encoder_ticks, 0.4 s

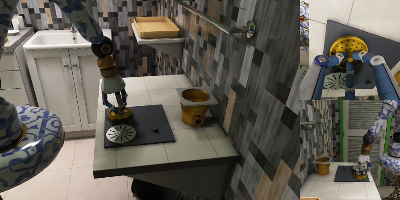R joints -53 31 -27 124 16 22 32, 426 170 34, 16 -5 -99, 94 -30 17, 11, tips 0 -14 146, 12 7 147, -10 6 147. Torso joints 511. Base. Camera 349 -609 528, 21 84 -50, 97 -24 1
1451,2397,1743,3462,2234,2297,2417,11,0,-14,146,12,7,147,-10,6,147,511,0,0,2048

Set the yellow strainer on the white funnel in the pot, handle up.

1448,2394,1740,3462,2232,2301,2419,0,0,-7,144,4,2,142,-1,1,142,511,0,0,2048
